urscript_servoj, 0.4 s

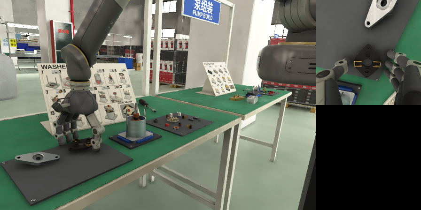R joints -29 66 -21 80 19 45 -12, 670 169 26, 2 0 -100, 100 -6 2, 99, tips 0 -63 176, 30 60 178, 0 60 178, -30 60 178. Torso joints 880. Base. Camera 184 688 328, 37 -90 -24, -92 -39 5
servoj([-0.5140, 1.1501, -0.3627, 1.3988, 0.3258, 0.7789, -0.2018])
rq_move(89)
set_thumb([0.000, -0.063, 0.176])
set_index([0.030, 0.060, 0.178])
set_middle([0.000, 0.060, 0.178])
set_ring([-0.030, 0.060, 0.178])
set_torso([0.880])
set_base([0.000, 0.000, 0.0000])

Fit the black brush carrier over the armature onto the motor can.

servoj([-0.5134, 1.1523, -0.3616, 1.3980, 0.3270, 0.7761, -0.2010])
rq_move(108)
set_thumb([0.000, -0.057, 0.176])
set_index([0.030, 0.055, 0.178])
set_middle([0.000, 0.054, 0.178])
set_ring([-0.030, 0.055, 0.178])
set_base([0.000, 0.000, 0.0005])
